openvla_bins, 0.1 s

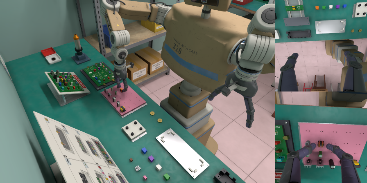R -91 -22 1114, 0 73 69, 60 55 -58, 28, tips 0 -23 146, 0 22 147. L 309 62 662, 0 73 68, -59 -55 59, 126, tips 0 75 146, 0 -74 147. Base. Camera 787, 0 -73 -68

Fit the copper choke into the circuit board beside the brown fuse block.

128 129 129 128 128 128 56 128 128 128 128 128 128 128 128 128 128 128 128 255 128 128 128 128 128 128 128 128 128
